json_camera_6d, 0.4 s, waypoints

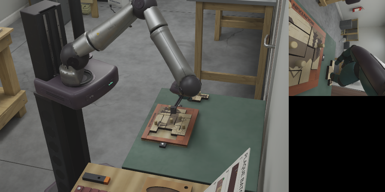R 171 5 1625, 46 36 81, -70 -42 58, 13, tips 15 27 124, 15 67 126, 6 43 73, -9 41 65, -21 38 59. Base. Camera 982, -5 -83 -55
{"arm": {"position": [0.171, 0.005, 1.625], "rotation": [-0.550, 0.833, -0.059, -0.697, -0.419, 0.581], "gripper": 0.013, "thumb": [0.015, 0.027, 0.124], "index": [0.015, 0.067, 0.126], "middle": [0.006, 0.043, 0.073], "ring": [-0.009, 0.041, 0.065], "little": [-0.021, 0.038, 0.059]}, "base": [0.000, 0.000, 0.000]}

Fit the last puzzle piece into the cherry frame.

{"arm": {"position": [0.231, -0.036, 1.701], "rotation": [-0.386, 0.903, -0.188, -0.866, -0.285, 0.410], "gripper": 0.013, "thumb": [0.015, 0.027, 0.124], "index": [0.014, 0.067, 0.126], "middle": [0.006, 0.043, 0.074], "ring": [-0.010, 0.041, 0.066], "little": [-0.020, 0.039, 0.059]}, "base": [0.000, 0.000, 0.000]}
